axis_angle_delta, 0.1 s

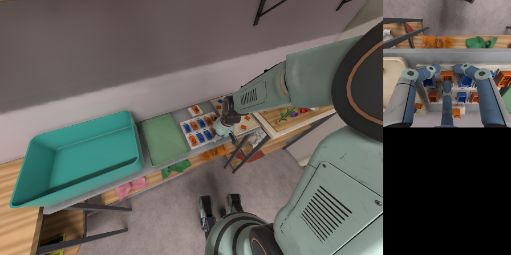R 375 50 29, 13 5 -99, 18 98 7, 30, tips 0 -24 147, 20 12 146, -19 11 142. Camera 48 206 592, 56 -3 -83, -6 -100 0

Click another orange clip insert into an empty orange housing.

position: -0.5 -0.1 -0.8; rotation: -0.23 0.97 0.00 2.3; gripper: 3.4; thumb: 0.0 0.1 0.0; index: 0.0 0.0 0.0; middle: -0.6 0.3 1.0
